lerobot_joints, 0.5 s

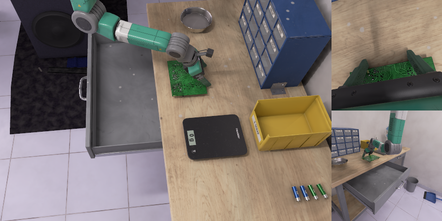R joints 36 -6 -11 97 15 -59 150, 443 -138 904, 58 0 -82, 0 -100 0, 90. Torso joints 404. Base. Camera 162 -890 1901, 8 51 -86, 99 -11 3
{"j1.pos": 36.2, "j2.pos": -6.5, "j3.pos": -11.1, "j4.pos": 97.0, "j5.pos": 15.3, "j6.pos": -59.2, "j7.pos": 150.3, "grip.pos": 82, "t1.pos": 404.2, "forward.pos": 0.0, "left.pos": 0.0, "turn_left.pos": 0.0}

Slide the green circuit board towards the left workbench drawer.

{"j1.pos": 38.1, "j2.pos": -17.0, "j3.pos": -5.8, "j4.pos": 106.3, "j5.pos": 19.0, "j6.pos": -60.6, "j7.pos": 142.0, "grip.pos": 82, "t1.pos": 404.1, "forward.pos": 0.0, "left.pos": 0.0, "turn_left.pos": 0.0}
